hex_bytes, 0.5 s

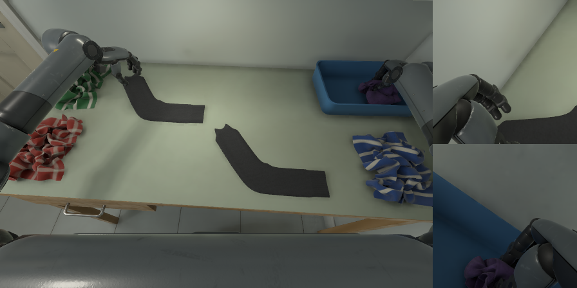R 598 526 567, 5 97 25, 19 -25 95, 6, tips 12 25 123, 23 46 124, 6 49 126, -13 49 121. L -307 490 561, 6 100 8, -50 10 -86, 43, tips 17 -17 123, 26 -76 125, 6 -77 124, -15 -77 121. Base. Head 0 60. Camera 1371, 0 87 50, 100 0 0

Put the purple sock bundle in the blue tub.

8078228098008008009F27DD5FA89482CA2D8728009BF8417E897081B8008008008008008008BA800800800800800800800800800800800800800800800800800
